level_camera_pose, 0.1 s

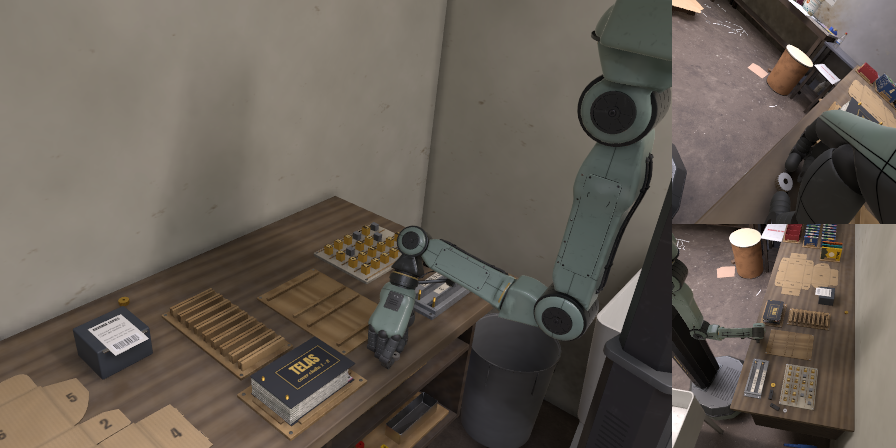R 158 907 1042, 0 100 0, -48 0 -88, 16, tips 22 32 129, 23 81 130, 8 52 90, -13 48 80. Base. Camera 899, 2 48 88, 100 -3 0
R540727510500600500452500412016t500500500i500500500m500500500r500500500 B500500500

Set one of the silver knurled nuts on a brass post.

R540727510500600500452500412014t500502500i500499501
